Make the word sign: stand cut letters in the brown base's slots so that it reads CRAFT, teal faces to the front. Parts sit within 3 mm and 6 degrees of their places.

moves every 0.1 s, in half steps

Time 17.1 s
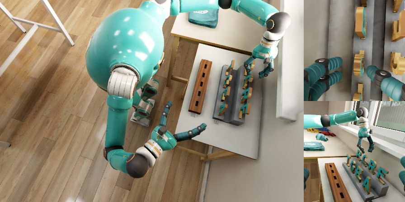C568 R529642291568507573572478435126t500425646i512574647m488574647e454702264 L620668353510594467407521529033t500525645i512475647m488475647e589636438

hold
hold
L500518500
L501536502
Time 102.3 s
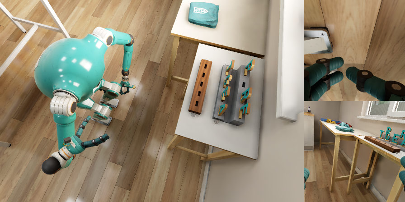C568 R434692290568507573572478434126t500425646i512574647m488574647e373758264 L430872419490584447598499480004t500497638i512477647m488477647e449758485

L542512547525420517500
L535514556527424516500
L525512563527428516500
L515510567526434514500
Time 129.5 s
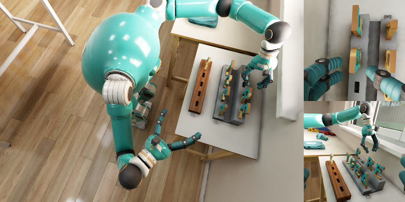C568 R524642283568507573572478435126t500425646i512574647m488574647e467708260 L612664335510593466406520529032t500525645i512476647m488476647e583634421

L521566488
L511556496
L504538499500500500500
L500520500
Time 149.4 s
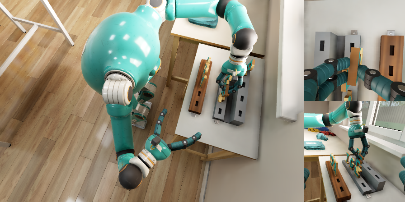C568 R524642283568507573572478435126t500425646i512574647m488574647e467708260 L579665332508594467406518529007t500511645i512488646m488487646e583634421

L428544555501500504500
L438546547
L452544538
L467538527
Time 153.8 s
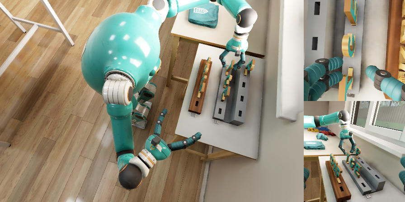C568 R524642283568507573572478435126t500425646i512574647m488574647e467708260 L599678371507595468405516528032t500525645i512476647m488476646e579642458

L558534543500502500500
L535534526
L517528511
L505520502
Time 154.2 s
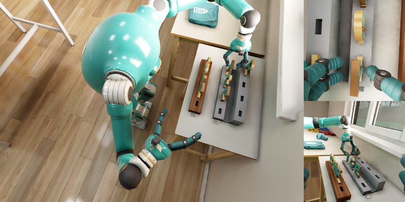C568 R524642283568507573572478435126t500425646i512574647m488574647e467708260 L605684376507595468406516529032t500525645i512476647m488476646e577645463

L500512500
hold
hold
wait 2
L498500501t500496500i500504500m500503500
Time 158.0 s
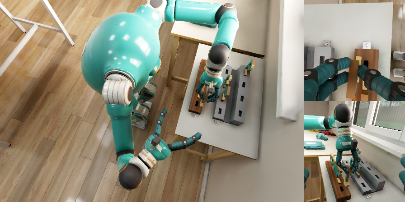C568 R524642283568507573572478435126t500425646i512574647m488574647e467708260 L560677324504595469405514529007t500511645i512488646m488487646e582638411

L475518507
L485510505501500502500
L492506503
L496502501
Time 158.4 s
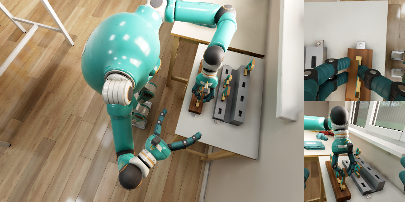C568 R524642283568507573572478435126t500425646i512574647m488574647e467708260 L557679325504595469405513529007t500511645i512488646m488487646e582639411

hold
hold
hold
L500500500499496498500
L498504501499490498500
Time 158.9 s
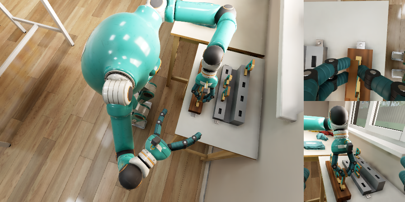C568 R524642283568507573572478435126t500425646i512574647m488574647e467708260 L557679325505595469405514527007t500511645i512488646m488487646e582639411

L496506501499490498500
L498508501
L500510500500498500500
L500510500
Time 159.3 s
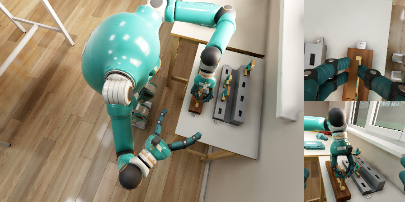C568 R524642283568507573572478435126t500425646i512574647m488574647e467708260 L557681326506595469404514523007t500511645i512488646m488487646e582640410

L500510500
L500510500t500485493
L500510500
L500510500
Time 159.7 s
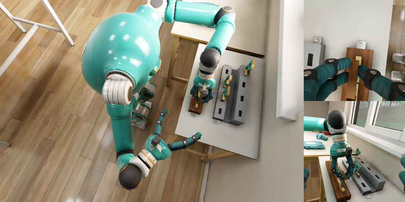C568 R524642283568507573572478435126t500425646i512574647m488574647e467708260 L557683326506595469404514523007t500511645i512488646m488487646e582641410

L500510500
L500510500
hold
L500502500
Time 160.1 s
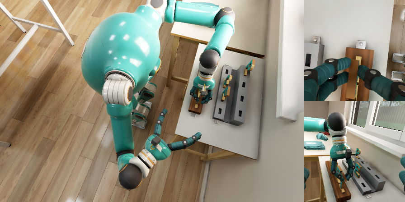C568 R524642283568507573572478435126t500425646i512574647m488574647e467708260 L557685326506595469404514523007t500511645i512488646m488487646e582642411

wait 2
L500502500t500492497i500508498m500506498
Lt500501500i500501500m500501500
Lt500501500i500499500m500499500
Lt500502500i500497500m500497500
Lt500503500i500496500m500496500
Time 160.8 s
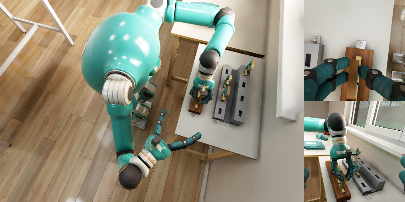C568 R524642283568507573572478435126t500425646i512574647m488574647e467708260 L557685326506595469404514523012t500514645i512485647m488485646e582642411

L500498500t500509500i500492500m500492500
L500478500t500515500i500487500m500486500e500482500
L501454502m500489500e498466501
L500428513
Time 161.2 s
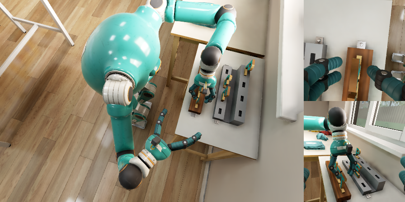C568 R524642283568507573572477435126t500425646i512574647m488574647e467708260 L557679326506595469404514523038t500528646i512474647m488473646e582639411

L500414523
L497424535
L496440537
L498464530
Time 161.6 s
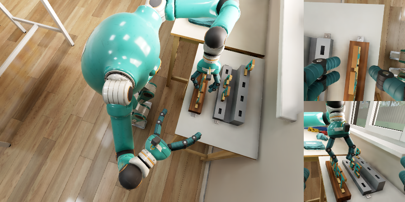C568 R524642283568507573572478435126t500425646i512574647m488574647e467708260 L556665332507595469404514523041t500529646i512472647m488471646e582630415

L500484519
L500494506
hold
hold
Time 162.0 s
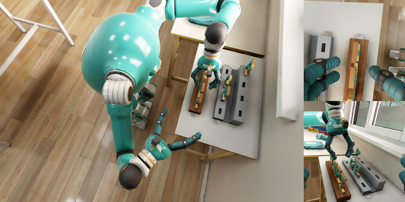C568 R524642283568507573572478435126t500425646i512574647m488574647e467708260 L556662335507595469404514523041t500529646i512472647m488471646e582629417

hold
hold
hold
hold
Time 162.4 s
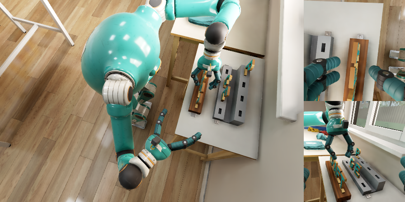C568 R524642283568507573572478435126t500425646i512574647m488574647e467708260 L556662335507595469404514523041t500529646i512472647m488471646e582629417

hold
hold
hold
hold
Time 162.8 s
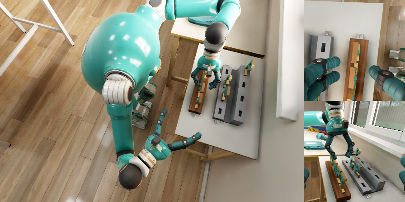C568 R524642283568507573572478435126t500425646i512574647m488574647e467708260 L556662335507595469404514523041t500529646i512472647m488471646e582629417

done
